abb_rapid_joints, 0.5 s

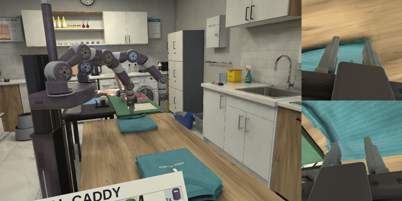R joints -55 55 33 53 35 23 25, 340 296 928, 0 39 -92, 0 -92 -39, 45. L joints 16 73 0 65 11 45 -24, 564 300 925, 0 -14 -99, -1 -99 14, 45. Torso joints 843. Base. Camera 592 -1204 1346, -7 97 -22, 100 7 -4
T_ROB_R: MoveAbsJ [-55.1,55.4,33.2,53.1,34.6,22.9,24.8], vmax, fine, tool0;
T_ROB_R: g_MoveTo 44.6;
T_ROB_L: MoveAbsJ [15.7,73.3,-0.5,65.2,10.9,44.6,-24.2], vmax, fine, tool0;
T_ROB_L: g_MoveTo 44.7;
Set_torso [843.3];
Set_base [0.0,0.0,0.0];

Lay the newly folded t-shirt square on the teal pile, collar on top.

T_ROB_R: MoveAbsJ [-55.2,55.5,33.0,53.1,34.4,22.9,25.0], vmax, fine, tool0;
T_ROB_L: MoveAbsJ [15.8,73.4,-0.5,65.1,11.0,44.6,-24.4], vmax, fine, tool0;
Set_base [0.3,-4.8,-3.6];
